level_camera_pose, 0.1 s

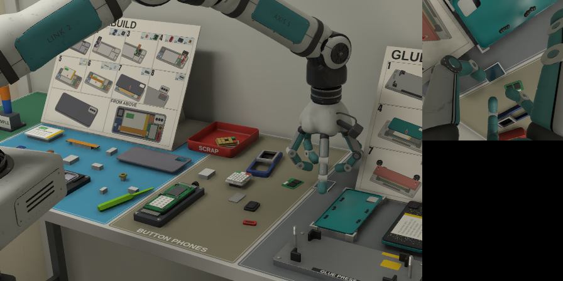R 204 607 1271, 0 100 1, -88 -1 47, 45, tips 0 -30 132, 113 -37 129, 18 25 132, -17 25 132, -110 -36 132. Base. Camera 644, -2 39 92, 100 4 0
R551652568500600501412499547045t500500500i500500500m500500500r500500500l500500500 B500500500

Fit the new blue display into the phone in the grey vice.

R551654568500600501412500547045t500499500l497499497
